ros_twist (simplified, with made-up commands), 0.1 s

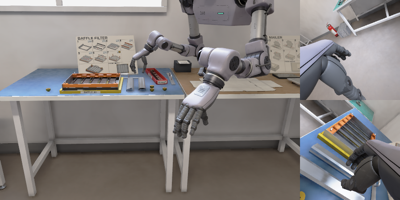R 313 -337 873, 0 0 -100, 87 -49 0, 34, tips 15 22 124, 23 71 125, 5 71 126, -13 71 122, -33 72 109. L 593 428 886, 0 0 -100, -100 0 0, 96, tips 15 12 123, 26 -105 124, 5 -106 125, -16 -106 122, -40 -102 103. Base. Camera 1094 924 1225, -53 -78 -34, -83 56 1

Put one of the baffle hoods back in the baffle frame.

right_twist: {linear: {x: 0.000, y: 0.000, z: 0.000}, angular: {x: 0.00, y: 0.00, z: 0.00}}
right_gripper: {position: 0.034}
right_thumb: {thumb_x: 0.000, thumb_y: 0.000, thumb_z: 0.000}
right_index: {index_x: 0.000, index_y: 0.000, index_z: 0.000}
right_middle: {middle_x: 0.000, middle_y: 0.000, middle_z: 0.000}
right_ring: {ring_x: 0.000, ring_y: 0.000, ring_z: 0.000}
right_little: {little_x: 0.000, little_y: 0.000, little_z: 0.000}
left_twist: {linear: {x: 0.000, y: 0.000, z: 0.000}, angular: {x: 0.00, y: 0.00, z: 0.00}}
left_gripper: {position: 0.096}
left_thumb: {thumb_x: 0.000, thumb_y: 0.000, thumb_z: 0.000}
left_index: {index_x: 0.000, index_y: 0.000, index_z: 0.000}
left_middle: {middle_x: 0.000, middle_y: 0.000, middle_z: 0.000}
left_ring: {ring_x: 0.000, ring_y: 0.000, ring_z: 0.000}
left_little: {little_x: 0.000, little_y: 0.000, little_z: 0.000}
cmd_vel: {linear: {x: -0.004, y: 0.089}, angular: {z: -0.09}}
